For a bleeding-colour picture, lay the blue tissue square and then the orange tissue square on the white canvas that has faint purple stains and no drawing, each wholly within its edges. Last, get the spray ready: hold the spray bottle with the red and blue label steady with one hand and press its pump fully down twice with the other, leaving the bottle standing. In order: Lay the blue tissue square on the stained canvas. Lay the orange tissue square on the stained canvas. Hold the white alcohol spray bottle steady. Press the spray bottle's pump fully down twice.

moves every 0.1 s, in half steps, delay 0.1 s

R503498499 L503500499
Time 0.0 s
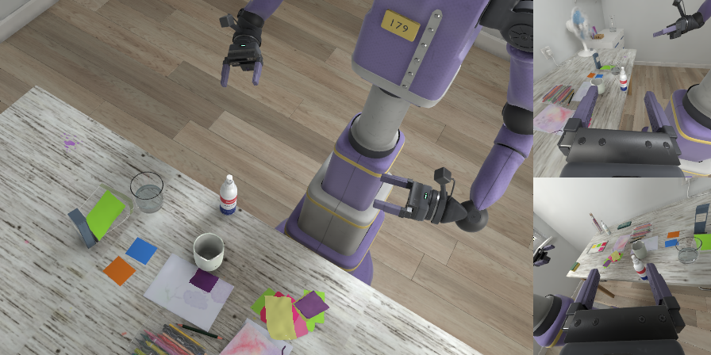C558 R504730458488517402408536517068e536673500 L577727389406511534535518592068e642687411

R502500497
R506500487498496496500
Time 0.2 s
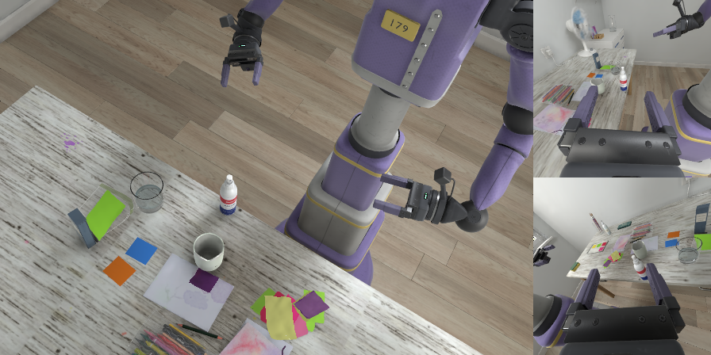C558 R504730458488517402408536517068e536673500 L577727389406511534535518592068e642687411

R513502471497488489500
R520504451497482482500
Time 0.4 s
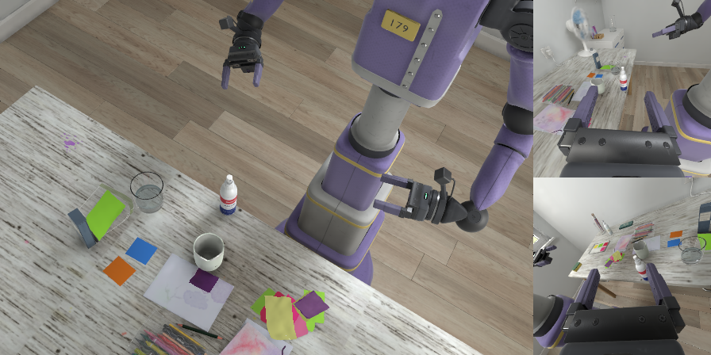C558 R505731454493516402409540513068e535674499 L577727389406511534535518592068e642687411

R528504435496474476500
R534500420496466472500e476516469
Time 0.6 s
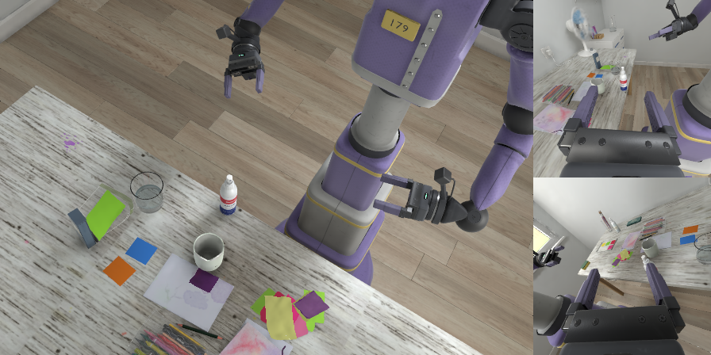C558 R507731449500516401411546507068e534674498 L577727389406511534535518592068e642687411

R541498413501460468500e474518466
R549498408506454466500e467514459
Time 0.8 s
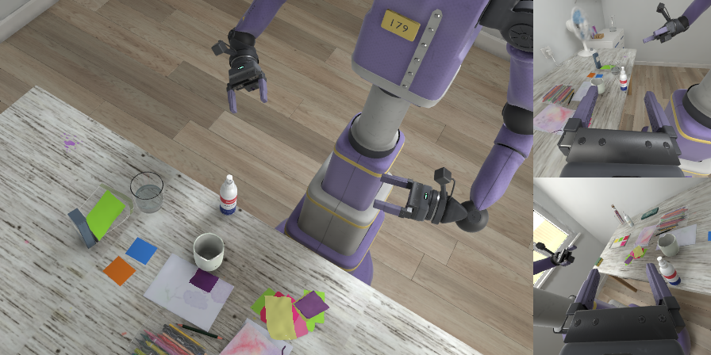C558 R512731438520513403419558491068e530677492 L577727389406511534535518592068e642687411

R554496407512448468500e458512454 L502498501
R556492412522444471500e454508449
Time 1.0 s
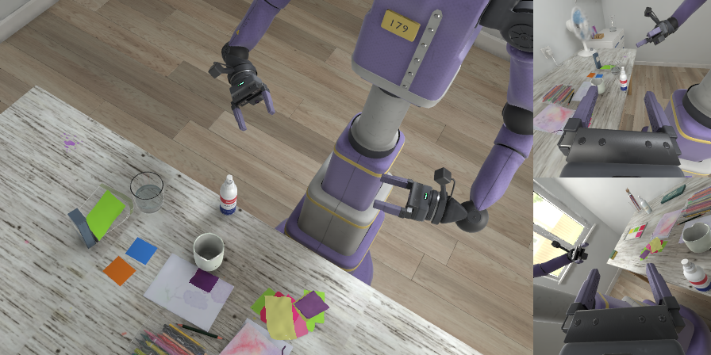C558 R518731427540513409430568479068e525679487 L577727389406511534535518592068e642687411

R551492423531442479500e452500445
R542494434542444488500e449494441
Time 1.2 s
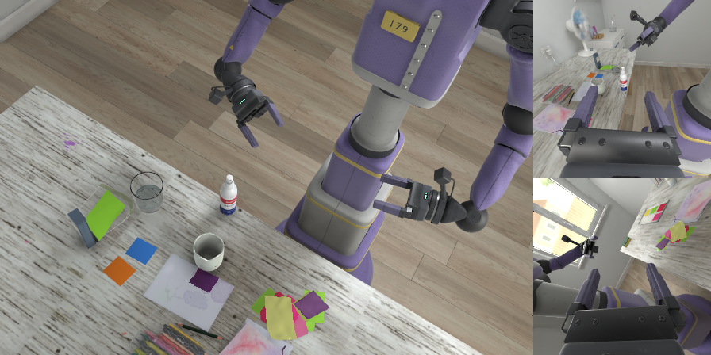C558 R524730418560518422442577473068e520679481 L577727389406511534535518592068e642687411

R530498446551450501500
R514500457557456514500
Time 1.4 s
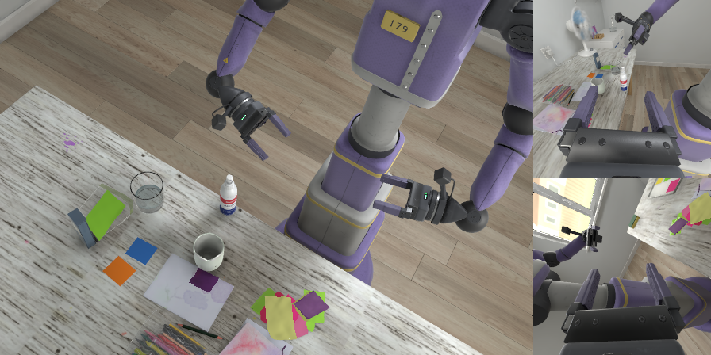C558 R526730413572527436447581475068e518679478 L577727389406511534535518592068e642687411

R493502465561466527500
R467502470560480541500
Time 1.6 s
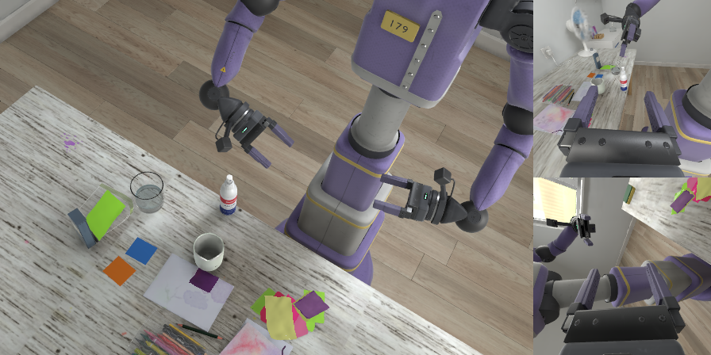C558 R527730408578544456445582485068e512676471 L577727389406511534535518592068e642687411

R443498475555494552500e448452450
R423492477548508560500e450442456
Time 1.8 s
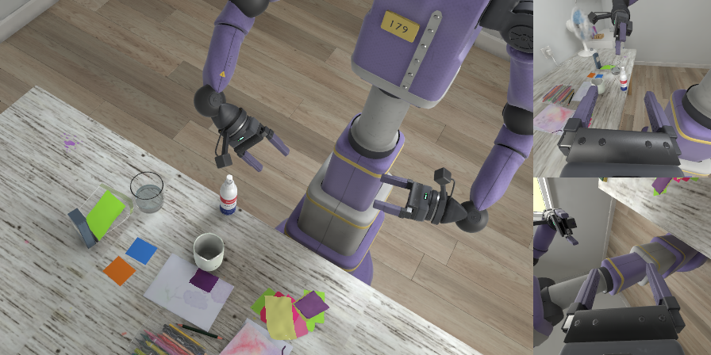C558 R522731405570565472432573498068e506673465 L577727389406511534535518592068e642687411

R404482477540520566500e457440462
R392468474529530569500e464440471
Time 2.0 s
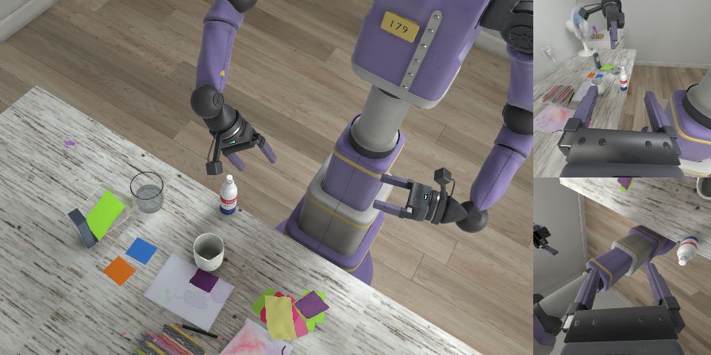C558 R510729402545588484413547516068e499663459 L577727389406511534535518592068e642686411

R387454474515538568500e467438478
R387442474503542565500e473438483
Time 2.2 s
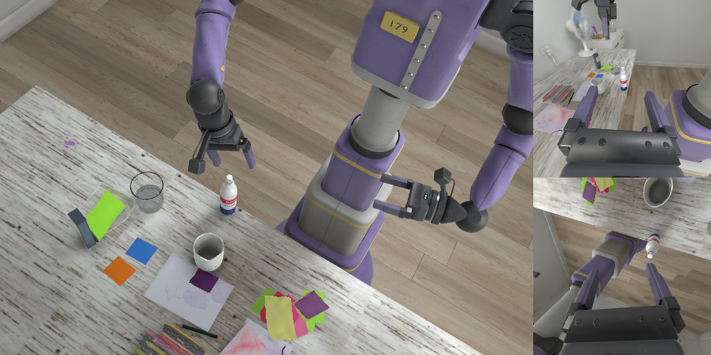C558 R500726399526596486408529527068e497660457 L577727389406511534535518592068e642687411

R391432476492544560500e479440492
R400424479484544553500e483442497
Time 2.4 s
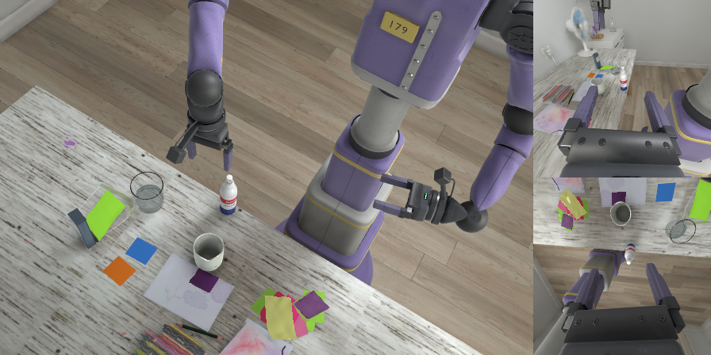C558 R484717396493598482411503546068e492649456 L577727389406511534535518592068e643686411

R411420481476540547500e487448499
R424420482471536541500e490454501
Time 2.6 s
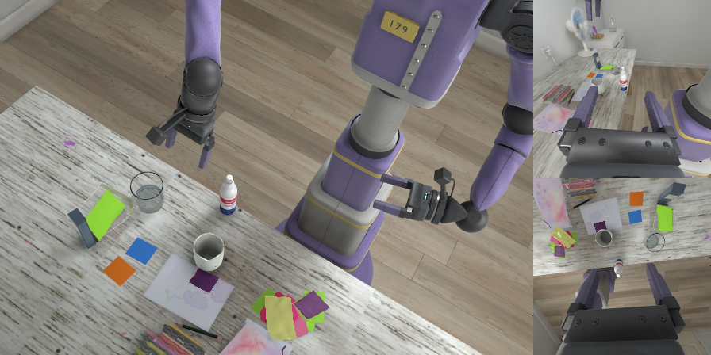C558 R474708393473593476420492559068e491643457 L577727389406511534535518592068e642687411

R437424488469532535500e494460510
R450428491469528528500e496466507
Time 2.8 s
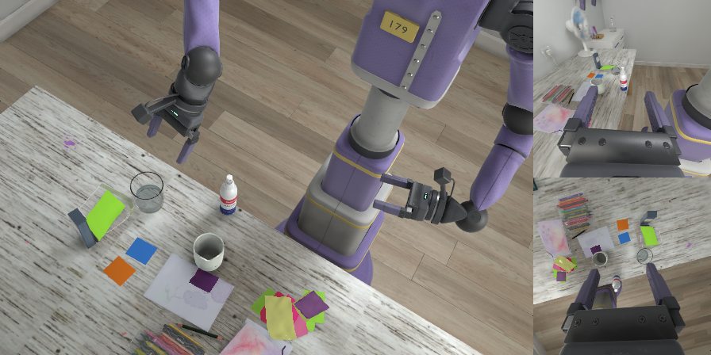C558 R468702392461588471427489567068e490640457 L577727389406511534535518592068e643687411

R460436492470524522500e498470508
R470444496474518517500e498474511
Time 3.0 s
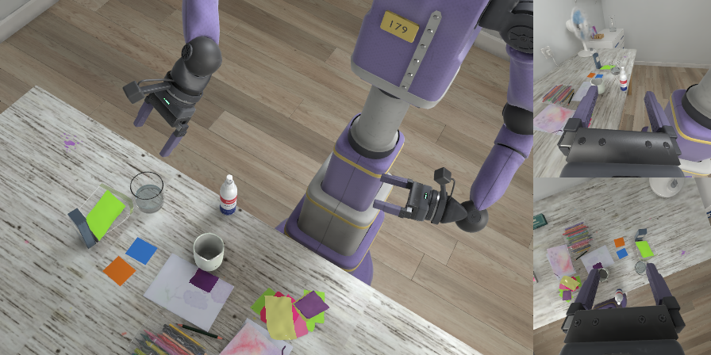C558 R463695391450580466435491575068e490636459 L577727389406511534535518592068e643687411

R478454498476514513500e499478506
R485464498480510509500
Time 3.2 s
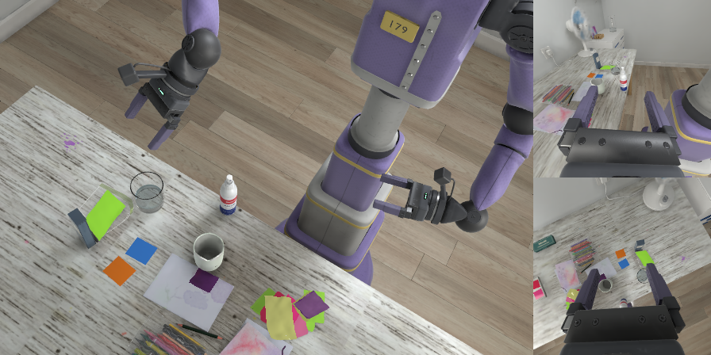C558 R460689390443573462440495580068e490633460 L577727389406511534535518592068e643687411

R491474499487506506500
R497486501493504503500
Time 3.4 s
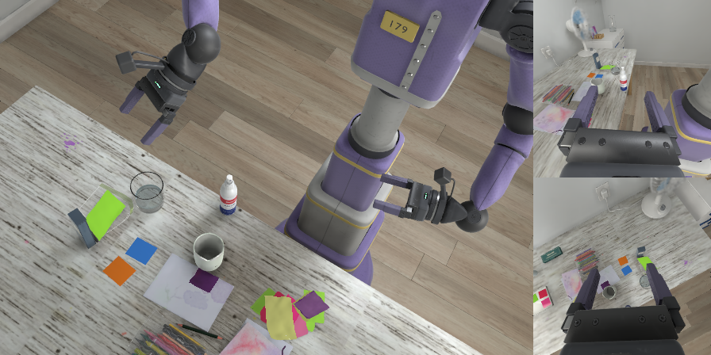C558 R458685390439568459443500582068e490632462 L577727389406511534535518592068e643687411

hold
hold
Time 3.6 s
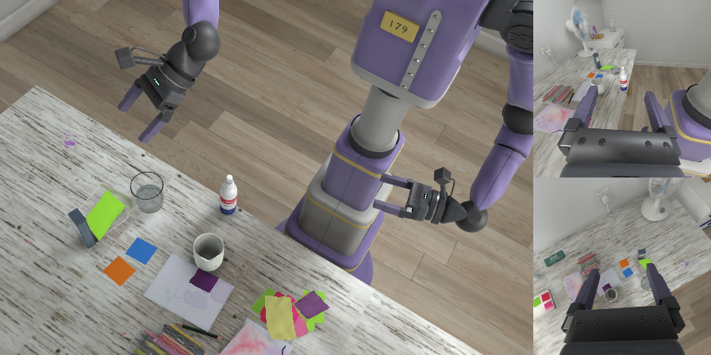C558 R457685390439567458444500583068e490632462 L577727389406511534535518592068e643687411

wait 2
R506496501
hold
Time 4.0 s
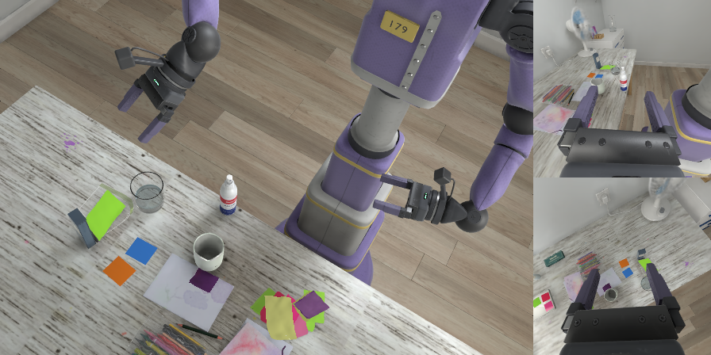C558 R457685390439567459444500583068e490632462 L577727389406511534535518592068e643687411

R505496503
hold
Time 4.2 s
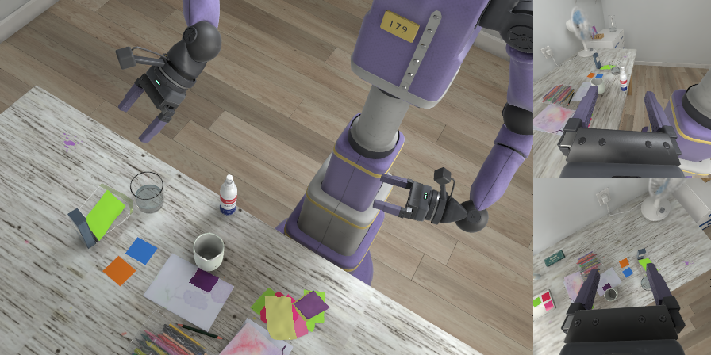C558 R458684390439567459444500583068e490632462 L577727389406511534535518592068e643687411

hold
hold
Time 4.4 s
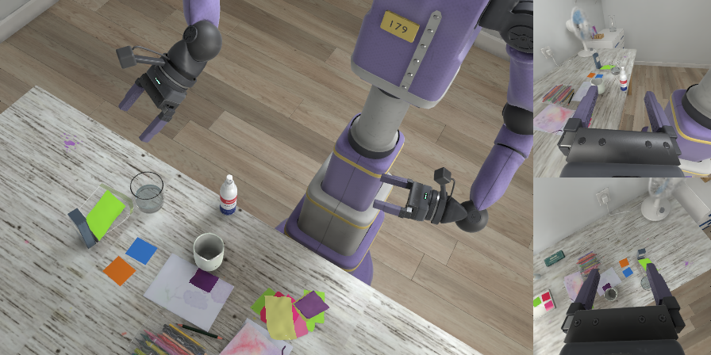C558 R458684390439567459444500583068e490632462 L577727389406511534535518592068e643687411

L499494495
L485476475497504501500e499498471
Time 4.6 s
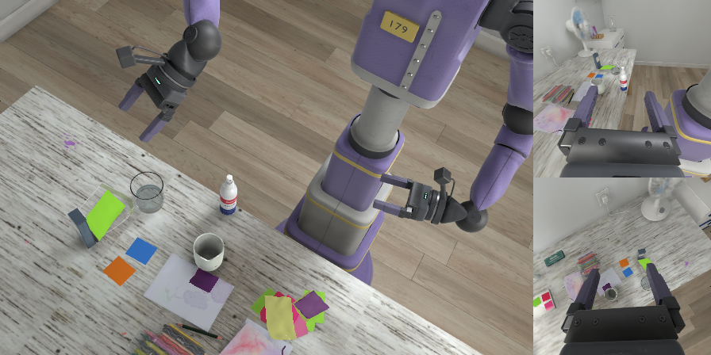C558 R458684390439567459444500583068e490632462 L577727389406511534535518592068e643687411

L467448450496510500500e502490443
L454418433495512497500e505480419
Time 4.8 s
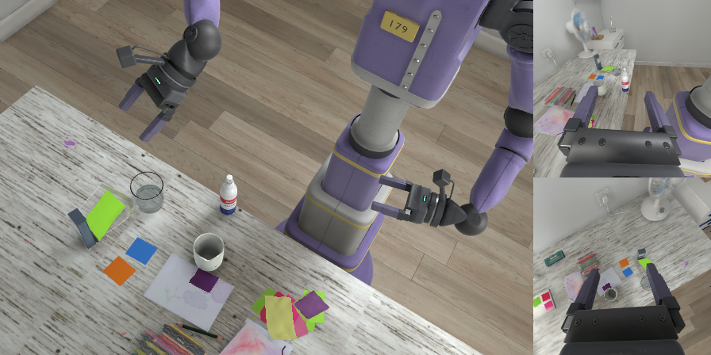C558 R458684390439567459444500583068e490632462 L573721383408512537539520590068e643686405

L449392429497514493500e510464403
L453376443501514491500e511448397
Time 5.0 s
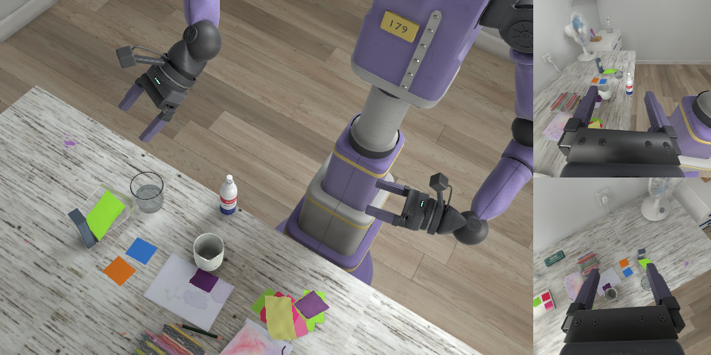C558 R458684390439567459444500583068e490632462 L567710375410515542544520588068e644682395

L462374466506510487500e514434403
L478384487510506483500e517428417
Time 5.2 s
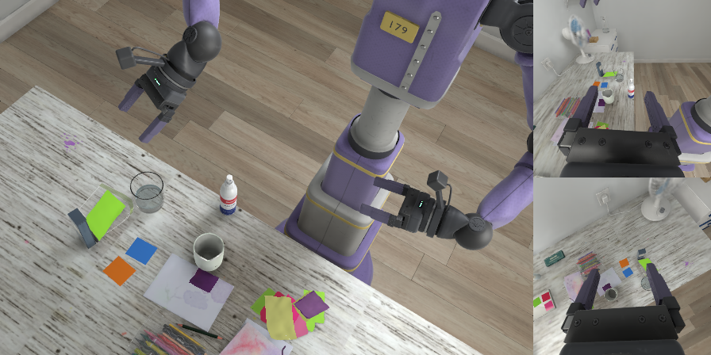C558 R458684390439567459444500583068e490632462 L563699371412517545548517586068e645679389

L491404499512502479500e518430436
L501426505513500482500e515440455
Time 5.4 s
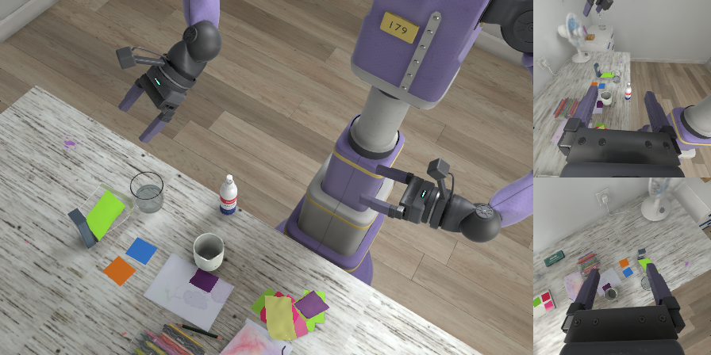C558 R458684390439567459444500583068e490632463 L560685370415524548551508586068e649667377

L506452506512498488500e509456473
L505476503506498494500
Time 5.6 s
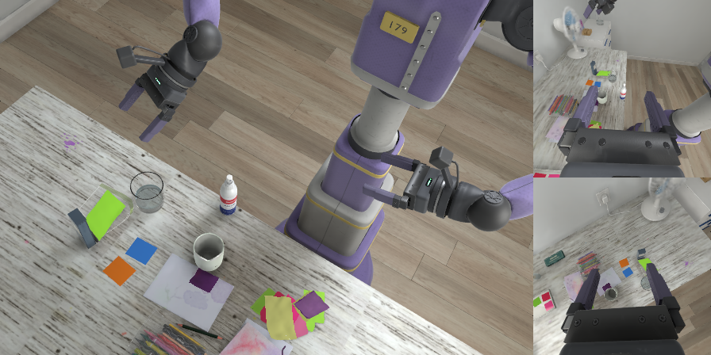C558 R458684390439567459444500583068e490632463 L561680370416526548550501586068e650661374

hold
hold
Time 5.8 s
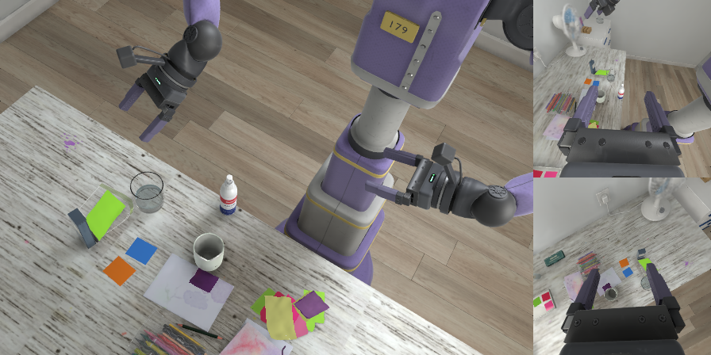C558 R458684390439567459444500583068e490632463 L561679370416526548550500587068e651660373

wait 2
L502498504
L504498505
